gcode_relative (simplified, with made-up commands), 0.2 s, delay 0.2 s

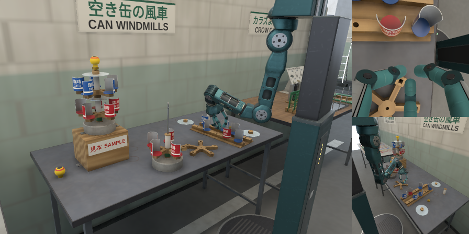R 344 -5 132, -25 -34 -91, -84 55 3, 15, tips 0 -16 152, 14 8 152, -14 8 152. Base. Camera -387 1195 643, 63 -71 -32, -74 -67 2

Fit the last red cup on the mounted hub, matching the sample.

G91 G1 X-1.5 Y-25.9 Z-7.7 A-1.1 B0.5 C0.1 S15.2
